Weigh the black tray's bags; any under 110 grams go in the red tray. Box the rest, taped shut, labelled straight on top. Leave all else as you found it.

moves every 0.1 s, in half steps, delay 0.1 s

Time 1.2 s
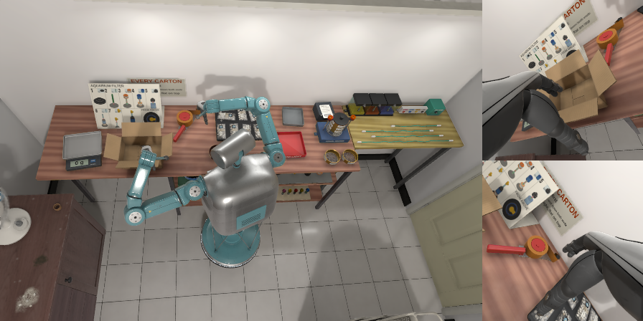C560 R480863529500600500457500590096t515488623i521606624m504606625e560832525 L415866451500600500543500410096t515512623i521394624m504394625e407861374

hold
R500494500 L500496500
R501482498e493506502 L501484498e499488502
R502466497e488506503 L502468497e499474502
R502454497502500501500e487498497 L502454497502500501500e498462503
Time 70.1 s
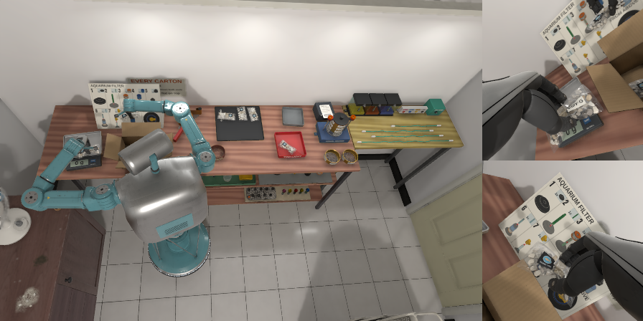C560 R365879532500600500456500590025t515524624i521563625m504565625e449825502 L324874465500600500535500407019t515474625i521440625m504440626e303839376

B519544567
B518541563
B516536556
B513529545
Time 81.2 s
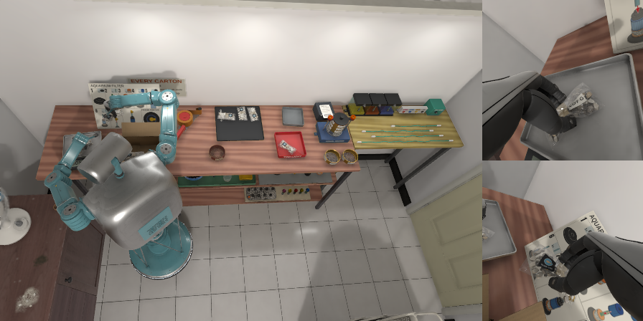C560 R346880533500600500431500573020t516526624i522561625m504561626e436823519 L297920500501600500580500440020t515474625i521440625m504439625e309862412

hold
hold
L498486499
L498468499
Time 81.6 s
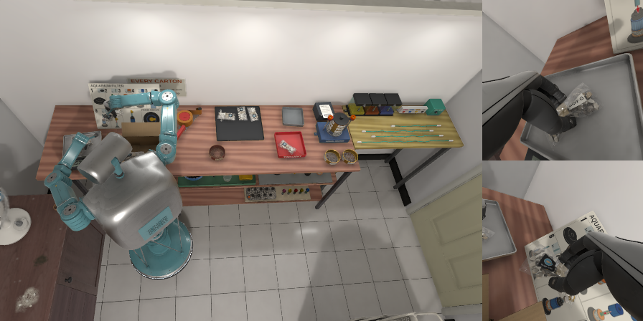C560 R346880533500600500431500573020t516526624i522561625m504561626e436823519 L297920499500600500580500440019t515474624i521440625m504440625e310862412

L500448500
L503436500
L504424498500508500500e475462496
L505416496500516500500
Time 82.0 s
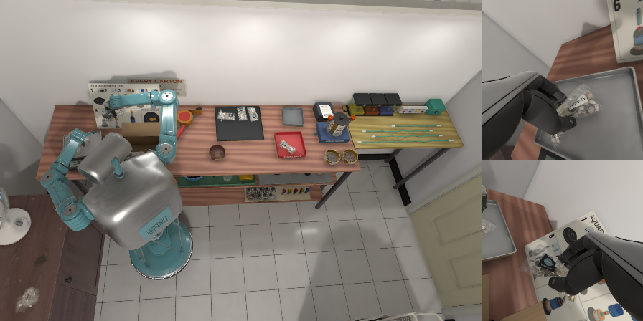C560 R346880533500600500431500573020t516526624i522561625m504561626e436823519 L298909499500600500580500439019t515474624i521440625m504440625e307859411

L506408495500522500500
L509404495500524500500
L509406495498524499500
L509416495498522499500
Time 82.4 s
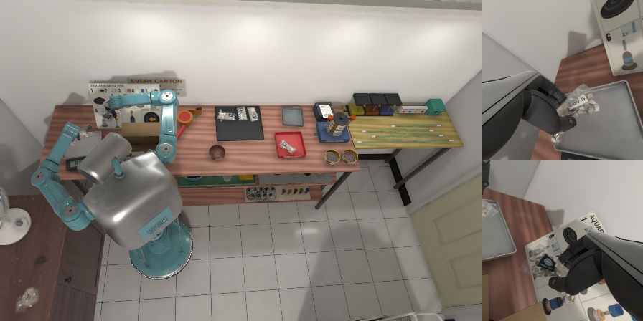C560 R346880533500600500431500573020t516526624i522561625m504561626e436823519 L299889498500600501569501427019t515474624i521440625m504440625e301851409

L507434498500518500500
L504454498500512500500
L503478500
hold
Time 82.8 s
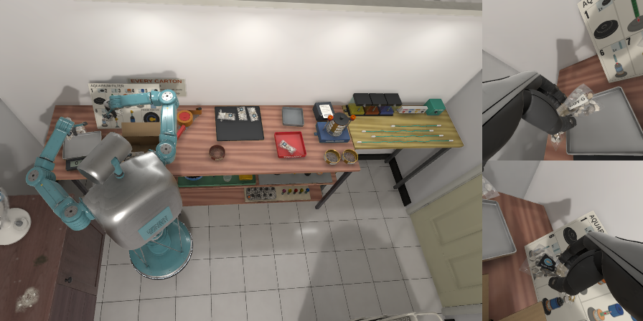C560 R346880533500600500431500573020t516526624i522561625m504561626e436823519 L300877498500600500560500420019t515474624i521440625m504440625e298844408

L500500500
hold
hold
B497498498
B490494493
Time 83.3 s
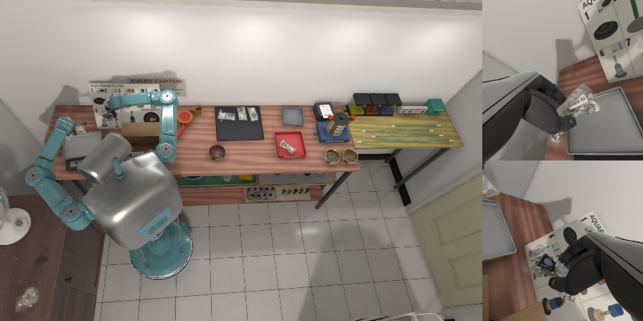C560 R346880533500600500431500573020t516526624i522561625m504561626e436823519 L300877498500600500560500420019t515474624i521440625m504440625e298844408

B480489486
B469484479
B460479473
B453476469
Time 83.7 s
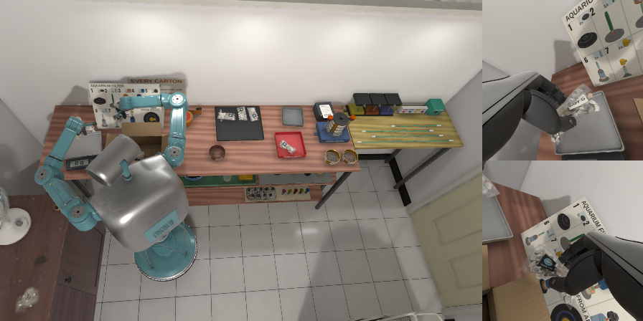C560 R365880533500600500435500576020t516526624i522561625m504561626e451823515 L317877500501600500556500417019t515474624i521440625m504440625e308844410

B448474465
B445472463
B444472462
B446473463
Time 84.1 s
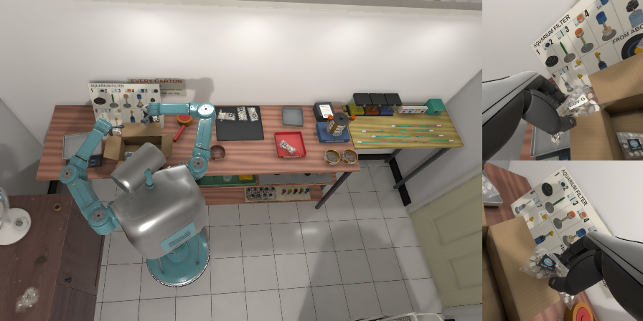C560 R406880528500600500444500583020t516526624i522561625m504561626e488823501 L355877500500600500546500411019t515474624i521440625m504440625e335844412

B450474466
B455477470
B463481475
B472486481
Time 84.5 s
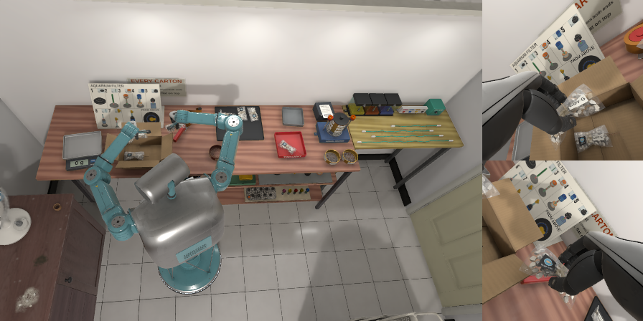C560 R443880519500600500453500588020t516526624i522561625m504561626e523823483 L390877496500600500537500407019t515474624i521440625m504440625e362844411

B483491488
B493496495
hold
hold
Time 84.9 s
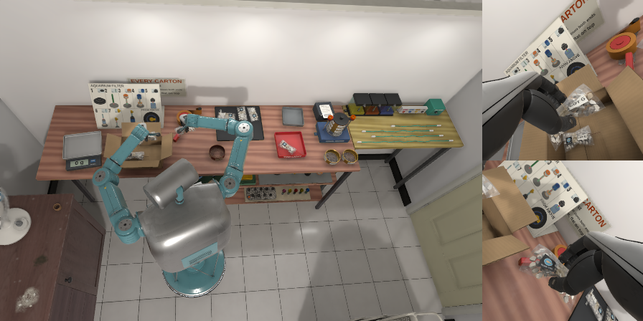C560 R455879515500600500456500590020t516526624i522561625m504561626e536823475 L400876495500600500534500406019t515474624i521440625m504440625e372844409

hold
hold
hold
hold
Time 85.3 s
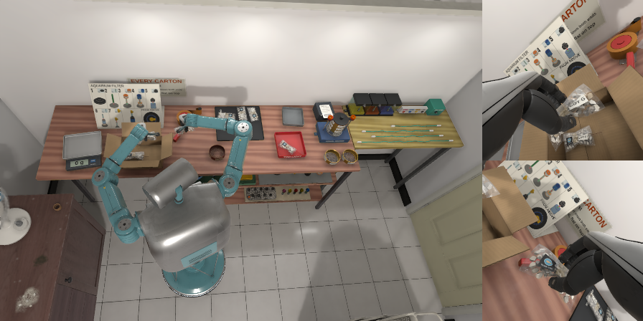C560 R454880516500600500456500590020t516526624i522561625m504561626e536823475 L399877495500600500534500406019t515474624i521440625m504440625e371844410

hold
L501518498500508500500
L502538497500518500500
L504560495500528500500
L504572495500532500500
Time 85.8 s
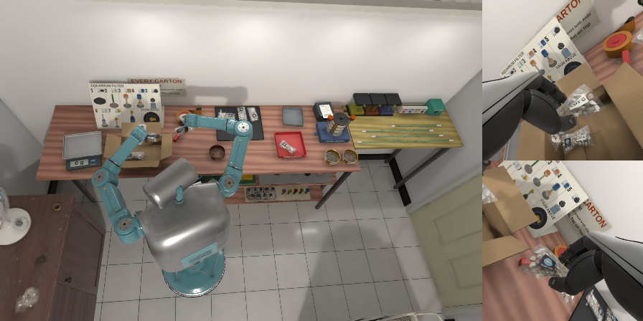C560 R454880516500600500456500590020t516526624i522561625m504561626e536823475 L400881495500600500528500404019t515474624i521440625m504440625e370846408

L505580496500528500500
L504580498500522500500
L502584497500512500500
L501586498e506536489
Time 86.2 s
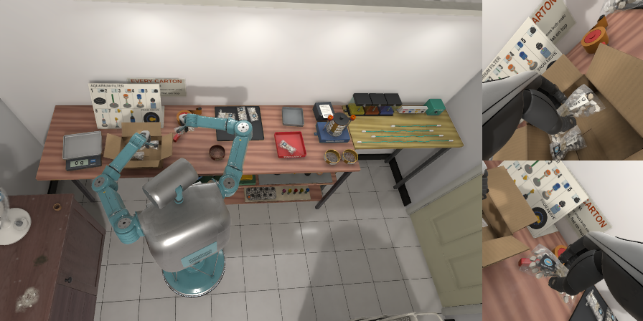C560 R454880516500600500456500590020t516526624i522561625m504561626e536823475 L401897494500600500508500400019t515474624i521440625m504440625e369855405

L501586498e511534493
L500582500e515534494
L500572500e518530494
L500560500e516526495
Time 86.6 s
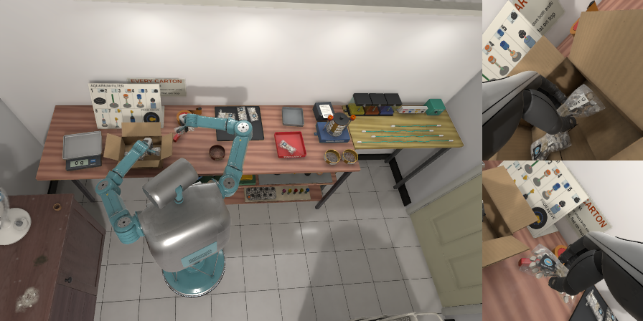C560 R454880516500600500456500590020t516526624i522561625m504561626e536823475 L401915494500600500507500400019t515474624i521440625m504440625e371863403

L502544501e512518497
L500534500m500502499
L500518500t500497499i500499500m500497500
Lt500507500i500487500m500486500
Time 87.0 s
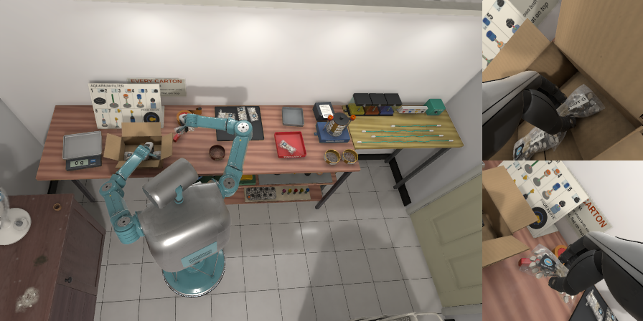C560 R454880516500600500456500590020t516526624i522561625m504561626e536823475 L401926494500600500507500400019t515474624i521440625m504440625e374867403

Lt500513500i500480500m500483500
Lt500513500i499481499m500482499
Lt500510499i499487499m500489499
Lt500504500i500496500m500495500
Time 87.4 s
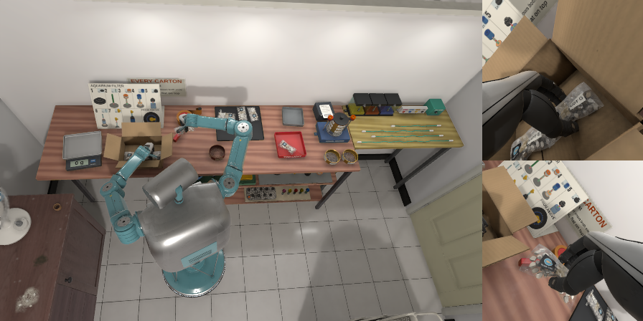C560 R454880516500600500456500590020t516526624i522561625m504561626e536823475 L401927494500600500507500400047t515485625i521422626m504422625e375867403

hold
hold
Li500501500m500501500
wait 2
L498480499
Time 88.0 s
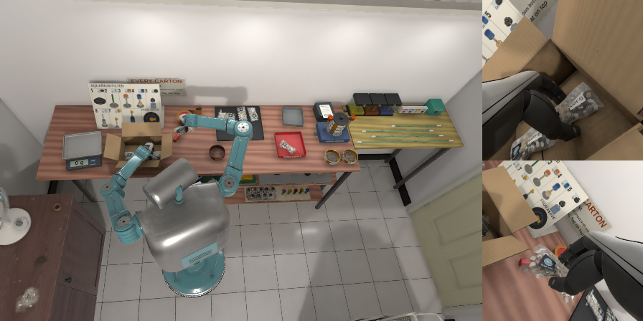C560 R454880516500600500456500590020t516526624i522561625m504561626e536823475 L401927494500600500507500400056t515489625i521418625m504418625e375867403

L500456500
L500430500
L500410500
L498396499
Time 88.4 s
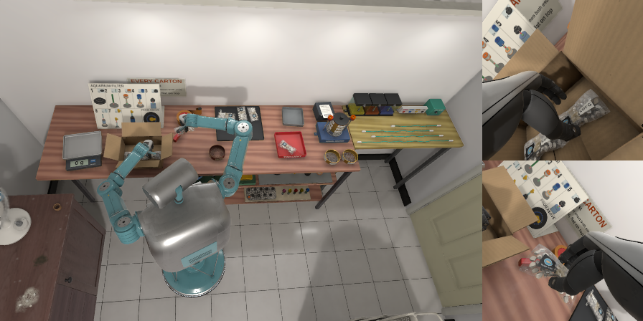C560 R454880516500600500456500590020t516526624i522561625m504561626e536823475 L401916494500600500507500400056t515489625i521418625m504418625e372864403

L492394497t500503500i500497500m500497500e477448507
L470406489500494500500t500507500i500493500m500493500e468452495
L446422478500486500500e459464481
L423440468500480500500e451474469
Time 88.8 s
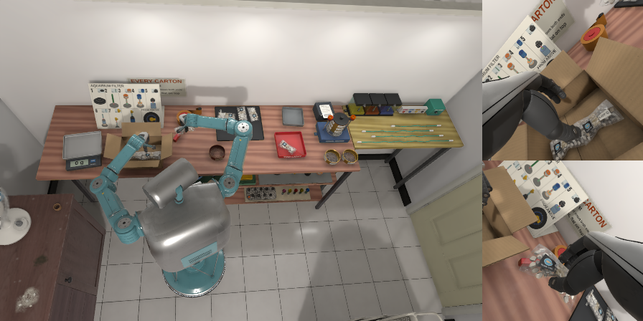C560 R454880516500600500456500590020t516526624i522561625m504561626e536823475 L397895492500600500510500401064t515493625i521414626m504414625e367855403

L413452462500478500500e449478461
L408456462498476499500e452480458
L408458462498476499500e456478458
L413460462499478502500
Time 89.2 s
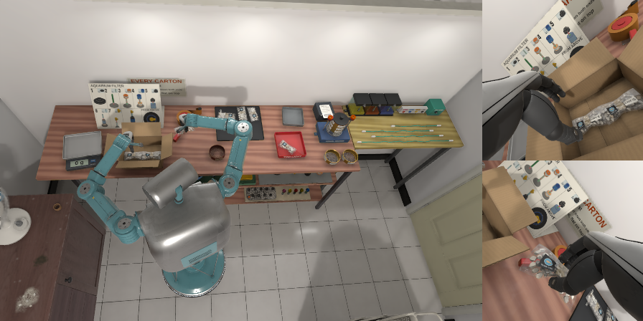C560 R454880516500600500456500590020t516526624i522561625m504561626e536823475 L379884484501600500526500404069t515496625i521411625m504411625e356850395

L417462466499480502500
L435470472500484500500
L456480481500488500500
L477490490
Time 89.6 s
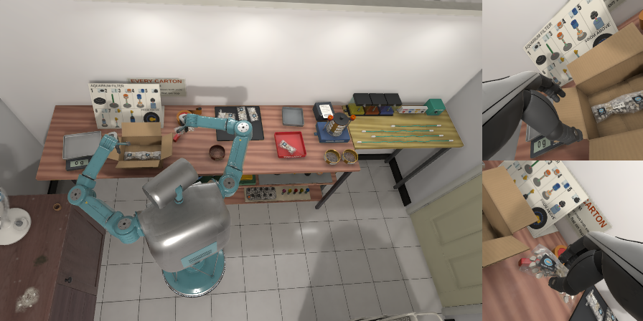C560 R454880516500600500456500590020t516526624i522561625m504561626e536823475 L363877477500600501539500408069t515496625i521411625m504411625e349846388

hold
hold
hold
B501498498
B503493490
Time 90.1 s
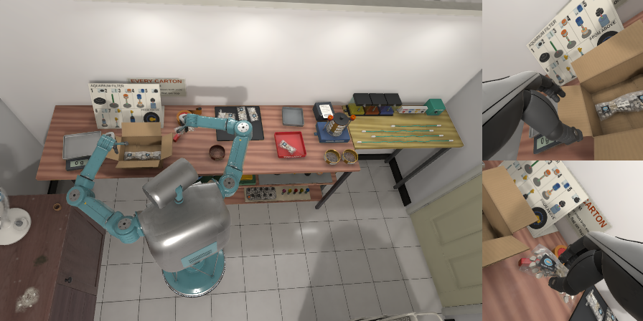C560 R454880516500600500456500590020t516526624i522561625m504561626e536823475 L361876477500600500540500409069t515496625i521411625m504411625e348846386

B506486479
B509478468
B512471458
B514465449
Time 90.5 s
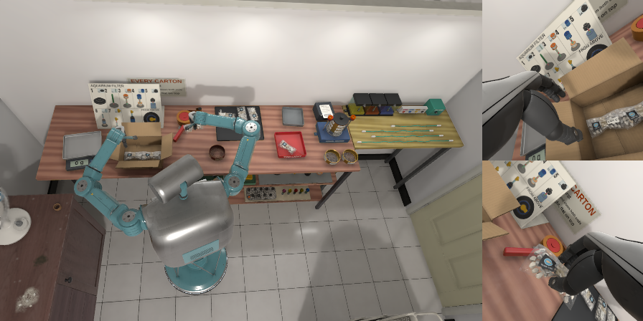C560 R471879522500600500463500593020t516526624i522561625m504561626e546823476 L375876491500600500533500406069t515496625i521411625m504411625e354846399

B515459442
B517454436
B518451430
B519449426
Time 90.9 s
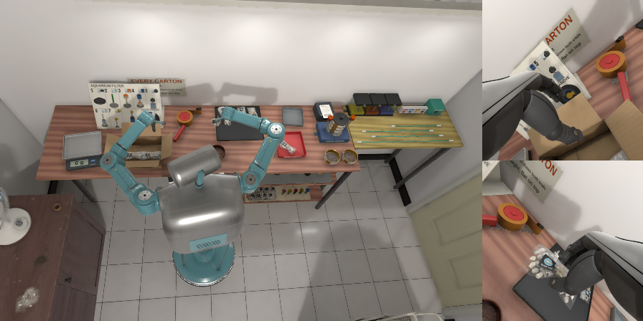C560 R515880534500600500481500598020t516526624i522561625m504561626e578823475 L415876521500600500515500401069t515496625i521411625m504411625e375846433

B519447425
B519447424
B518448425
B518449428
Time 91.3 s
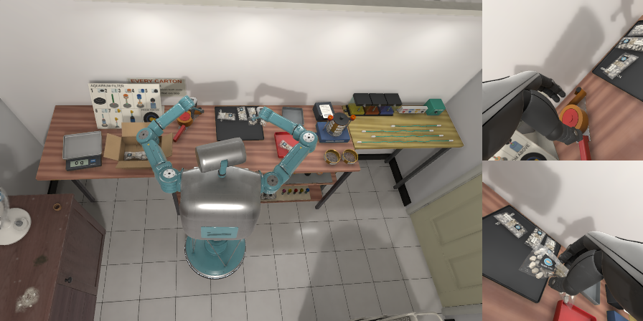C560 R572880537500600500504500600020t516526624i522561625m504561626e619823464 L472876548500600500491500400069t515496625i521411625m504411625e412846471

B517452432
B516457438
B515462445
B513468453
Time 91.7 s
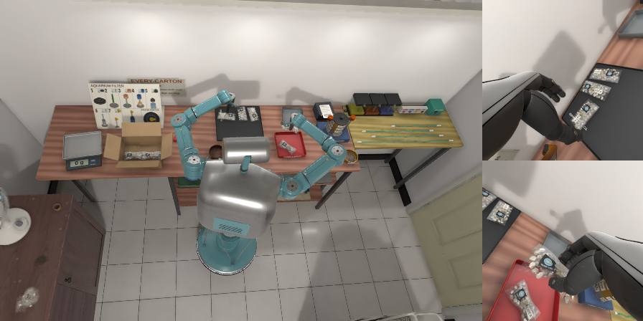C560 R621880528500600500525500597020t516526624i522561625m504561626e654823446 L526876559500600500471500404069t515496625i521411625m504411625e452846497

B510474462
B507481472
B505488483
hold
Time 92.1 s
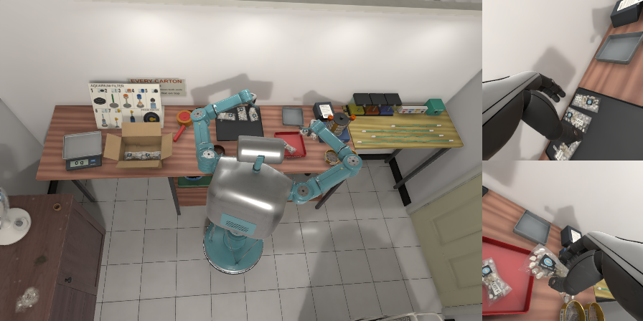C560 R644880520500600500534500594020t516526624i522561625m504561626e671823433 L552876561500600500461500408069t515496625i521411625m504411625e478845508

hold
hold
hold
hold
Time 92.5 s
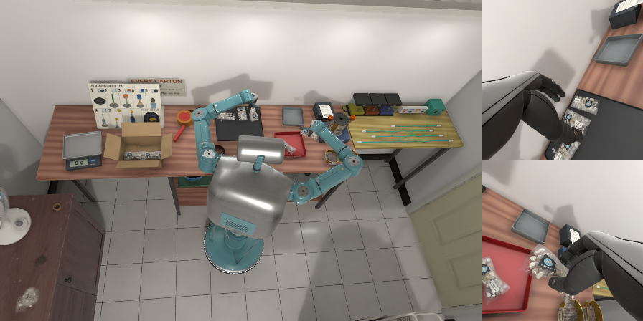C560 R646879519500600500535500594020t516526624i522561625m504561626e672823432 L554876561500600500461500408069t515496625i521411625m504411625e480846509

hold
hold
hold
hold
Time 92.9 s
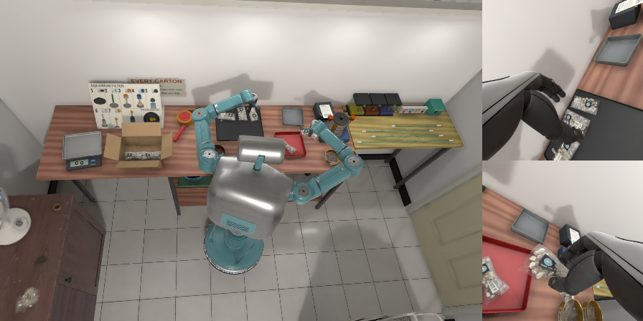C560 R646880519500600500535500593020t516526624i522561625m504561626e673823432 L555876561500600500460500408069t515496625i521411625m504411625e480846509

R492514507 L487512507500496500500
R485532513500502500500 L471524515500492500500
R474554523 L452542523500488500500
R467568530500504500500 L438552531500484500500
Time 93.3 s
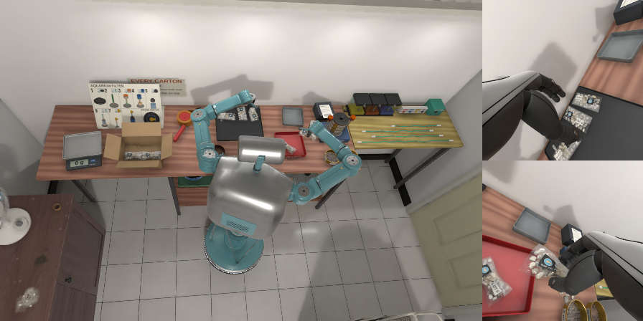C560 R644884521500600500536500593020t516526624i522561625m504561626e672825434 L551880563500600500464500407069t515496625i521411625m504411625e478847508

R461580533500504500500 L430560534500480500500
R460584535500506500500e462538552 L426562536500480500500
R460586535e458540551 L426564536500480500500
R461584533501504498500e456546547 L426564536500480500500
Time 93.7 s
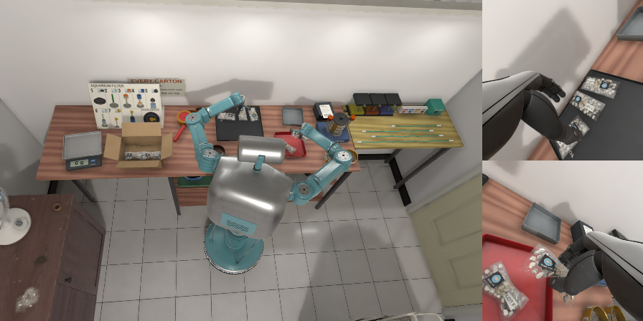C560 R636901528500600499539501592020t516526624i522561625m504561626e665832444 L536892570500600500477500403069t515496625i521411625m504411625e471852505

R473584525e462550536 L429560536500480500500
R483580515e470546522 L434554532500482500500
R494570505502502501500e480540510 L450544525502486501500
R499556502e486532505 L465530516502490501500
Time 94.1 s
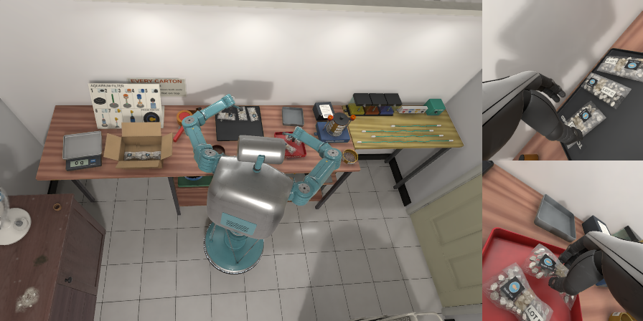C560 R631919533500600499541500591020t516526624i522561625m504561626e657842452 L521905577500600500491500400069t515496625i521411625m504411625e466856502

R500542500 L481516508
R500532500t500508499 L495504504500498500500
R500516500t500503500i499501500m500502500
Rt499493500i500512500m500513500
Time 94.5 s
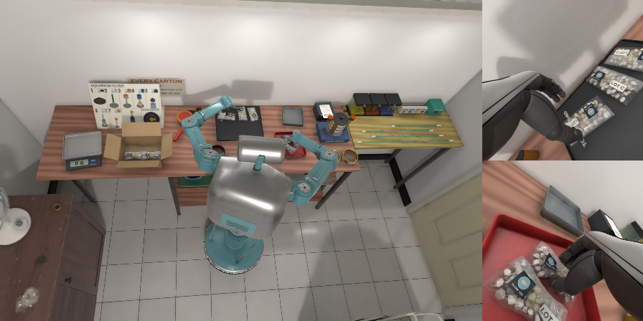C560 R631927533500600500541500591021t516526624i522561625m504561626e654848453 L518908579500600500494500400069t515496625i521411625m504411625e465857501

R500502500t500487500i500520500m500517500
Rt500487499i500518499m500517499 L500500500
R500500500
Rt500496500i500504500m500508499
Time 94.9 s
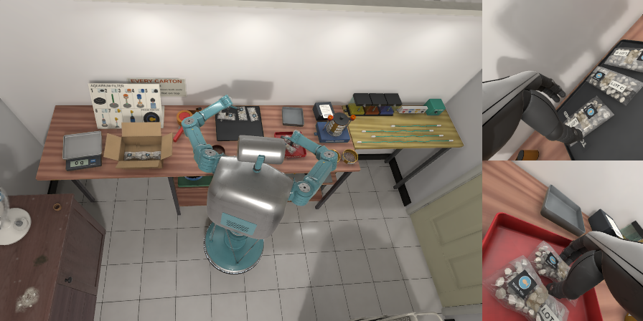C560 R631928533500600500541500591052t515513624i521581625m504580626e654848453 L518908579500600500494500400069t515496625i521411625m504411625e465857501

Rm500501500
Ri500499500
hold
Rt500501500
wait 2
R500480500 L500512500
